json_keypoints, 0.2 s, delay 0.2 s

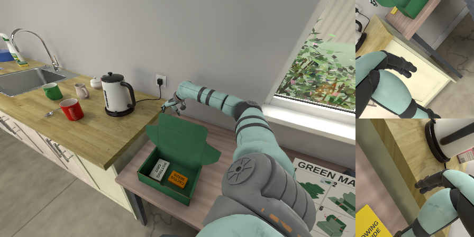R 531 -512 970, 2 -23 -97, 89 44 -8, 81, tips 12 -10 103, 18 89 104, 3 89 105. L 379 290 959, 0 0 -100, -23 97 0, 75, tips 13 4 104, 18 -83 106, 4 -83 105. Base. Head -47 35. Camera 97 -65 1424, 51 -60 -62, -73 -68 6
{"right": {"points": [528.4, -484.4, 1086.9, 486.0, -534.1, 974.3, 575.9, -489.7, 965.8], "thumb": [12.3, -10.1, 102.8], "index": [17.9, 89.3, 104.2], "middle": [3.4, 89.4, 104.8]}, "left": {"points": [379.3, 290.0, 1078.7, 368.0, 336.3, 958.8, 390.2, 244.0, 958.6], "thumb": [12.7, 4.5, 104.4], "index": [18.3, -83.4, 105.7], "middle": [3.7, -82.8, 105.4]}, "base": [0.0, 0.0, 0.000], "head": [-0.820, 0.610]}

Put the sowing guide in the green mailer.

{"right": {"points": [517.1, -536.0, 1017.4, 478.1, -582.8, 902.4, 573.6, -551.2, 901.2], "thumb": [12.4, -10.3, 102.8], "index": [17.8, 89.2, 103.8], "middle": [3.5, 89.6, 104.8]}, "left": {"points": [379.4, 289.8, 1078.7, 368.0, 336.3, 958.8, 390.3, 243.7, 958.6], "thumb": [12.5, 4.5, 104.3], "index": [18.2, -83.3, 105.8], "middle": [3.7, -82.8, 105.5]}}
